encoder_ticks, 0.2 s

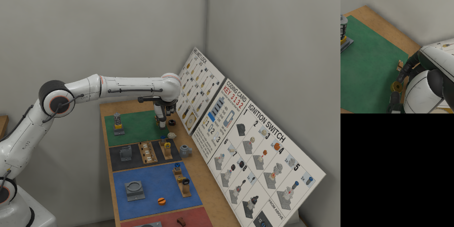R joints 23 36 65 16 83 -108, 737 -130 25, 2 3 -100, 64 77 4, 11, tips 25 42 154, 25 88 157, 9 61 95, -14 57 85, -30 57 77. Torso joints 329. Base. Camera -207 -997 800, 66 57 -49, 64 -76 -1
2307,2463,2792,2230,2992,817,11,25,42,154,25,88,157,9,61,95,-14,57,85,-30,57,77,329,0,0,2048

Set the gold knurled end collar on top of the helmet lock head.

2300,2467,2749,2185,3098,736,0,25,45,153,26,85,155,9,62,92,-14,58,83,-30,58,75,329,0,0,2048
